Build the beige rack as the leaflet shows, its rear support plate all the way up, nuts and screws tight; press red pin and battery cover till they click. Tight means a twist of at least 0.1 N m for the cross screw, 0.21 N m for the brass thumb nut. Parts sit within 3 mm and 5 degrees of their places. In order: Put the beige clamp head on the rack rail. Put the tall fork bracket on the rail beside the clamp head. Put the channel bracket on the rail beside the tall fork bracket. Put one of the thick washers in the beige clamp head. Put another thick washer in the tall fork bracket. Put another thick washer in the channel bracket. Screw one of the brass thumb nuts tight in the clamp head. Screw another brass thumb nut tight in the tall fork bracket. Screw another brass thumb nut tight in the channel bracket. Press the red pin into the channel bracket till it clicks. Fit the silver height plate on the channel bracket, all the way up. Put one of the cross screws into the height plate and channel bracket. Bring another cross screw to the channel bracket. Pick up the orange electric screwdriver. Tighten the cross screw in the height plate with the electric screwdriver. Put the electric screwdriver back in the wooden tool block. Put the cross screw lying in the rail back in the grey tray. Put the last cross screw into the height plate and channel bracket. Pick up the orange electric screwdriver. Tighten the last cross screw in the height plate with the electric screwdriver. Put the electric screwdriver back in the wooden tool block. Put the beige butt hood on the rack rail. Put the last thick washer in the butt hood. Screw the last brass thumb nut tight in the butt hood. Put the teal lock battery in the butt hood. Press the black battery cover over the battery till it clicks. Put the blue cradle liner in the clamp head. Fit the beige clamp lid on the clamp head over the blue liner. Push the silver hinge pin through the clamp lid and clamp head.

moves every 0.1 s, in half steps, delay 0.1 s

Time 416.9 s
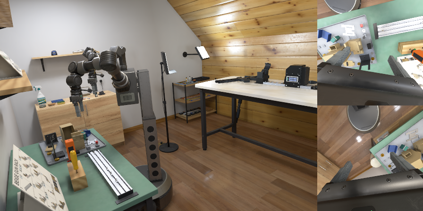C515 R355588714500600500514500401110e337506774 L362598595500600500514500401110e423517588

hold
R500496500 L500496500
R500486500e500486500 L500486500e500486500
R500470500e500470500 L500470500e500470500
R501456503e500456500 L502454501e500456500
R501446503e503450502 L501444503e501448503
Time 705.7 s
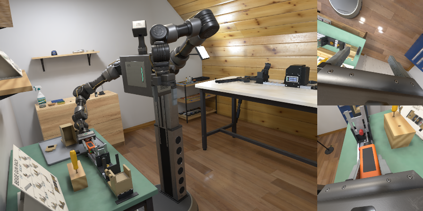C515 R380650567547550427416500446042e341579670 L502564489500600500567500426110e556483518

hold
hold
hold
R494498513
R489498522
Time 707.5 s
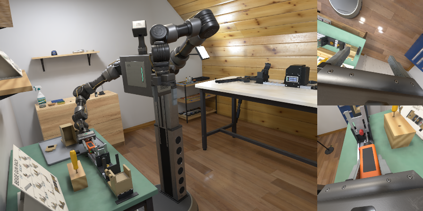C515 R380650567547550427416500446042e341579670 L502564489500600500567500426110e556483518

hold
hold
R499498502499500502500
R498496503
R500496504498500503500
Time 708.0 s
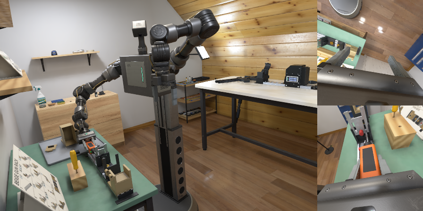C515 R380650566546550427416500446042e342579669 L502564489500600500567500426110e556483518

R500498504498500503500e497494501
R500498504495500504500
hold
R497500505498500503500
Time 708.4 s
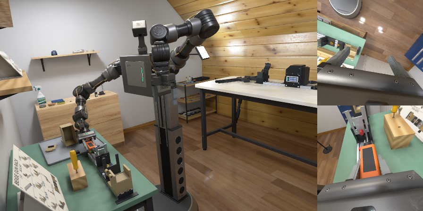C515 R380650567545550426416497446042e341578670 L502564489500600500567500426110e556483518

R497498505
R497498505
hold
hold
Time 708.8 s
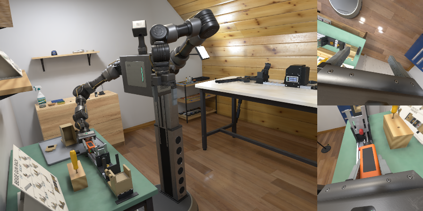C515 R380650567544550426416495446042e341578671 L502564489500600500567500426110e556483518

hold
R497498505499500497500
R495500509500500496500
R492500514504500493500
R493498515504500493500
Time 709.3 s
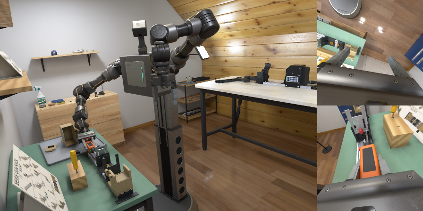C515 R379650568545549426416497446042e341578671 L502564489500600500567500426110e556483518

R494498510
hold
hold
hold
R492494514
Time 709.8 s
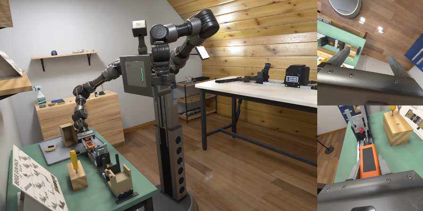C515 R378650570546550427416500446042e340578672 L502564489500600500567500426110e556483518

R485486524501500498500
R483460516508506491500
R494434494516514482500
R496428472528526470500
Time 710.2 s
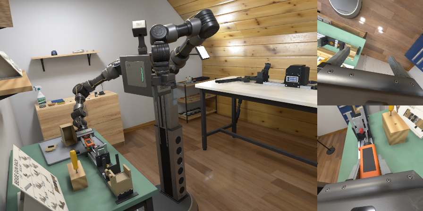C515 R376648573547550427415502447042e339575676 L502564489500600500567500426110e556483518

R499438460538534460500
R498452454544540454500
R498456454542542453500
R495456455542546453500
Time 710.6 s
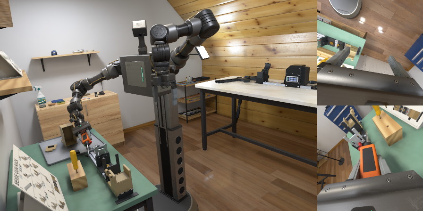C515 R375635565544557430411537474042e337569672 L502564489500600500567500426110e556483518

R494456456540546457500e497474451
R496454456542548458500
R496456456540548457500
R498456454540550457500
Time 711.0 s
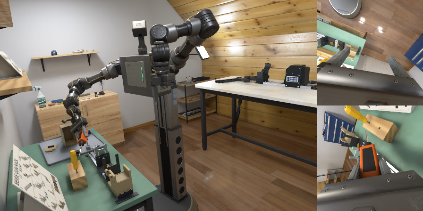C515 R374627557540563434424564515042e336565663 L502564489500600500567500426110e556483518

R496458456539550458500
R496456456539552458500
R496456456538552460500
R496456456537554462500
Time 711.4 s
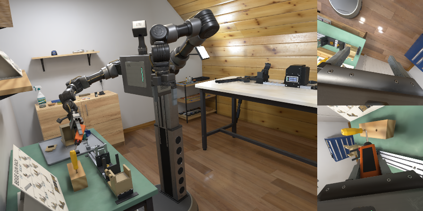C515 R374619548537569438456572554042e338561653 L502564489500600500567500426110e556483518

R496454456537556462500
R496456456536556464500
R496456456536558464500
R496464456535560465500
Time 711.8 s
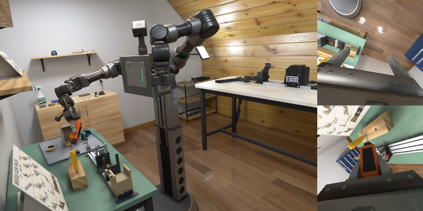C515 R373611539534575443498561580042e341556641 L502564489500600500567500426110e556483518

R495472457532560466500
R496484456532562466500
R495492457533562469500
R496504456533562469500
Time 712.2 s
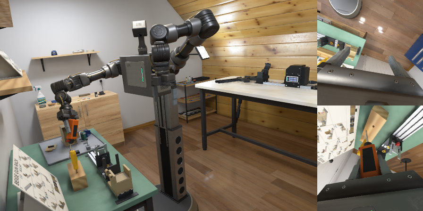C515 R372606531530580448543537582042e346552629 L502564489500600500567500426110e556483518

R495512457529562471500
R498518461527558474500
R496518467522552479500
R498514473518540483500
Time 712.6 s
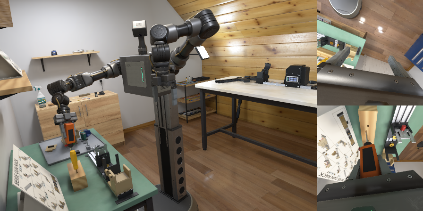C515 R371609523526585454577510563042e356550617 L502564489500600500567500426110e556483518

R497510482512528488500
R499502490506516494500
hold
hold
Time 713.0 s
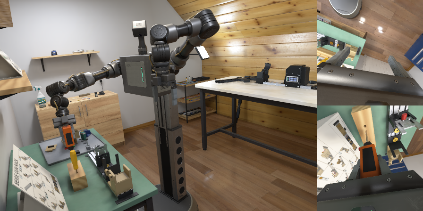C515 R371611519524586456588500548042e362549610 L502564489500600500567500426110e556483518

hold
R499504502505500503500
R497510501510500503500
R498514499511500505500
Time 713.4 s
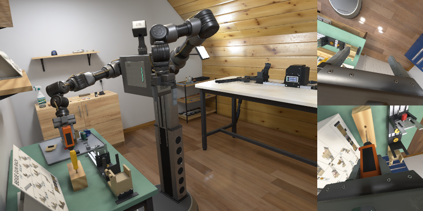C515 R371612519523587457588500548042e363549609 L502564489500600500567500426110e556483518

R497518501510500503500
R499518502
R499516502
hold
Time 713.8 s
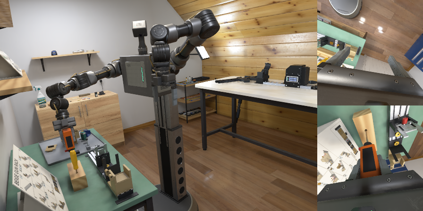C515 R371616519522590462588499548042e369547604 L503564489500600500567500426110e556483518

R499502502
hold
hold
hold
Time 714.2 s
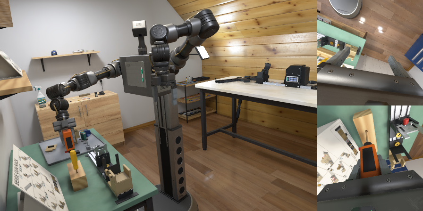C515 R370616519522590462588499548042e369547604 L502564489500600500567500426110e556483518

R501512503
R499528502
R501544503
R499548502
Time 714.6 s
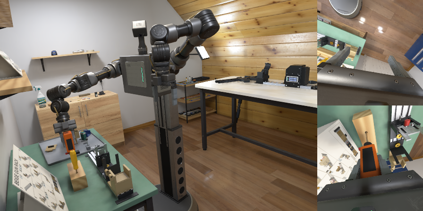C515 R370620519522590462588499548042e370549604 L502564489500600500567500426110e556483518

R500544500
R500538500
R502526501
R502520501
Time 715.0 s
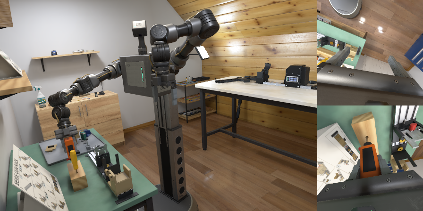C515 R370628519522590462588499548042e373553603 L502564489500600500567500426110e556483518

hold
R500510500
hold
hold
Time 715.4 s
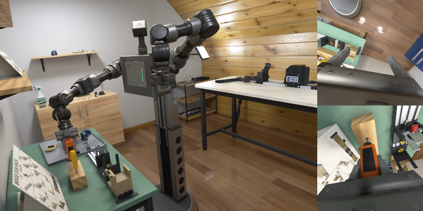C515 R370630519522589461588499548042e374554602 L502564489500600500567500426110e556483518

hold
R500500500
R500498500
hold
hold
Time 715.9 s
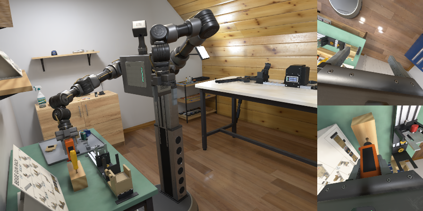C515 R370630519522589461588499548042e374554602 L502564489500600500567500426110e556483518

hold
hold
hold
hold
R502500501502500501534
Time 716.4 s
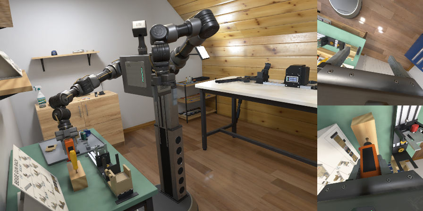C515 R370630519522589461588499548042e374554603 L502564489500600500567500426110e556483518

hold
hold
hold
hold
hold
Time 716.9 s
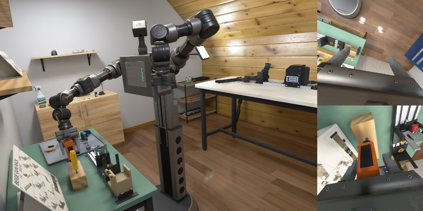C515 R371630519522590462588499548076e374554602 L502564489500600500567500426110e556483518

R496494507
R490484517
R481472531
R476460544
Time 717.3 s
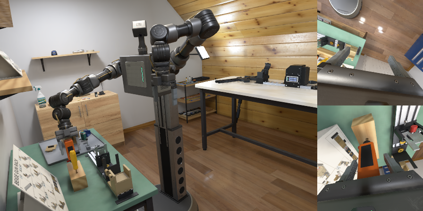C515 R370629520522590462588499548076e372554604 L502564489500600500567500426110e556483518

R472454551
R471452552e436488559
R483448543496490502500e447480549
R503440530487472511500
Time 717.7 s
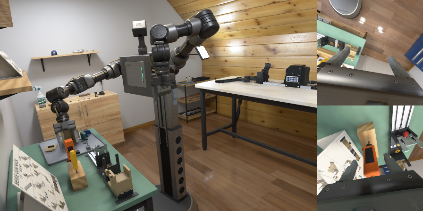C515 R365621529521590462588499548076e358554615 L502564489500600500567500426110e556483518

R521438515480454518500
R529450510474442524500
R533468511470436526500
R532484513468436530500
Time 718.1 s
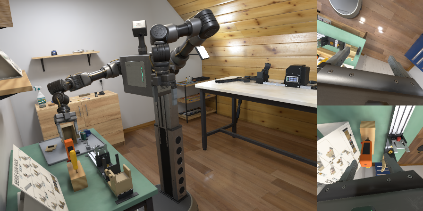C515 R367610533522587457572515568076e350550623 L502564489500600500567500426110e556483518

R531494514467438531500
R531500514469440532500
R532506513468440534500
R533508511468442534500
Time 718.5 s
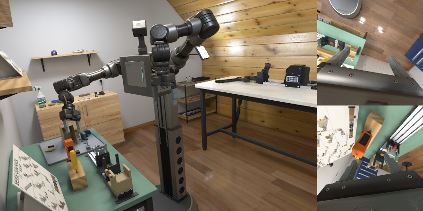C515 R373608536524582449533543584076e345552631 L502564489500600500567500426110e556483518

R532510513468444537500
R531512514467444539500
R532512513466444540500
R529514513466446540500e489514530
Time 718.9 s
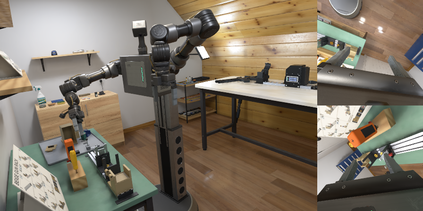C515 R379610538526578442494561579076e343555637 L502564489500600500567500426110e556483518

R532522513466448540500e492514525
R531538514467448543500e495528527
R532552513466450545500e501542526
R532564513465450546500
